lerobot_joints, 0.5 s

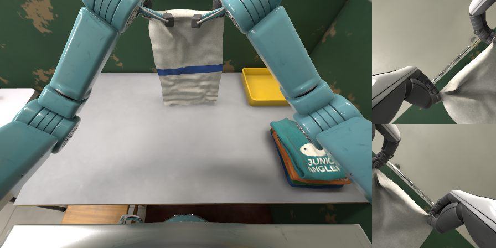R joints 65 13 -42 103 -1 -83 43, 641 -89 392, 60 -1 -80, 80 1 60, 0, tips 16 44 121, 21 58 124, 5 57 124. L joints 63 13 -38 103 -1 -82 40, 643 103 391, 60 0 -80, -80 0 -60, 0, tips 15 -42 123, 17 -56 125, 5 -54 124. Torso joints 330. Base. Head 0 56. Camera 131 0 594, 56 0 -83, 0 -100 0
{"right_j1.pos": 64.9, "right_j2.pos": 13.3, "right_j3.pos": -41.7, "right_j4.pos": 102.8, "right_j5.pos": -0.6, "right_j6.pos": -82.6, "right_j7.pos": 42.9, "right_grip.pos": 0, "right_thumb_x.pos": 16.3, "right_thumb_y.pos": 43.7, "right_thumb_z.pos": 121.5, "right_index_x.pos": 21.4, "right_index_y.pos": 57.6, "right_index_z.pos": 124.2, "right_middle_x.pos": 4.6, "right_middle_y.pos": 57.4, "right_middle_z.pos": 124.1, "left_j1.pos": 62.7, "left_j2.pos": 13.0, "left_j3.pos": -37.7, "left_j4.pos": 103.3, "left_j5.pos": -0.9, "left_j6.pos": -82.2, "left_j7.pos": 39.8, "left_grip.pos": 0, "left_thumb_x.pos": 14.5, "left_thumb_y.pos": -42.2, "left_thumb_z.pos": 122.5, "left_index_x.pos": 17.0, "left_index_y.pos": -56.4, "left_index_z.pos": 124.8, "left_middle_x.pos": 4.5, "left_middle_y.pos": -54.2, "left_middle_z.pos": 123.7, "t1.pos": 330.3, "forward.pos": 0.0, "left.pos": 0.0, "turn_left.pos": 0.0, "pan.pos": 0.0, "tilt.pos": 56.1}

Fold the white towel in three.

{"right_j1.pos": 65.5, "right_j2.pos": 13.0, "right_j3.pos": -41.4, "right_j4.pos": 101.6, "right_j5.pos": -0.3, "right_j6.pos": -82.0, "right_j7.pos": 42.6, "right_grip.pos": 0, "right_thumb_x.pos": 18.2, "right_thumb_y.pos": 61.4, "right_thumb_z.pos": 113.4, "right_index_x.pos": 19.8, "right_index_y.pos": 43.5, "right_index_z.pos": 118.7, "right_middle_x.pos": 4.7, "right_middle_y.pos": 51.4, "right_middle_z.pos": 121.1, "left_j1.pos": 63.3, "left_j2.pos": 12.7, "left_j3.pos": -37.6, "left_j4.pos": 102.3, "left_j5.pos": -0.8, "left_j6.pos": -81.6, "left_j7.pos": 39.6, "left_grip.pos": 0, "left_thumb_x.pos": 18.5, "left_thumb_y.pos": -62.8, "left_thumb_z.pos": 113.2, "left_index_x.pos": 19.5, "left_index_y.pos": -38.4, "left_index_z.pos": 117.0, "left_middle_x.pos": 4.7, "left_middle_y.pos": -49.2, "left_middle_z.pos": 121.4, "t1.pos": 330.3, "forward.pos": 0.1, "left.pos": 0.0, "turn_left.pos": 0.0, "pan.pos": 0.0, "tilt.pos": 56.1}
